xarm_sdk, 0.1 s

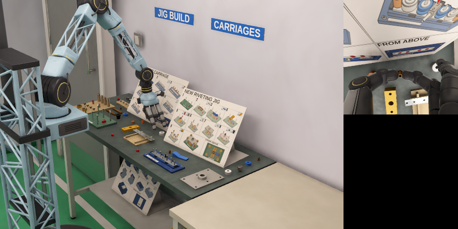R 672 69 42, 9 -9 -99, -21 -97 7, 6, tips 0 -17 158, 30 98 175, 0 12 160, -30 96 176. Base. Camera -753 -1840 1011, 59 72 -36, 77 -64 0
arm.set_servo_cartesian([671.7, 69.0, 41.8, 176.2, -6.3, -11.9])
arm.set_gripper_position(32)
arm.move_thumb(0.0, -17.0, 157.7)
arm.move_index(30.3, 98.1, 175.0)
arm.move_middle(0.0, 12.1, 159.9)
arm.move_ring(-30.3, 95.6, 176.0)
base.move(0.0, 0.0, 0.0)

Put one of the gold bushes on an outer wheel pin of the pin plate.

arm.set_servo_cartesian([646.1, 43.7, 56.8, 175.7, -6.7, -20.7])
arm.set_gripper_position(0)
arm.move_thumb(0.0, -12.7, 154.7)
arm.move_index(30.3, 95.2, 176.0)
arm.move_middle(0.0, 4.3, 156.3)
arm.move_ring(-30.3, 94.8, 175.9)
base.move(0.1, 0.0, 0.0)
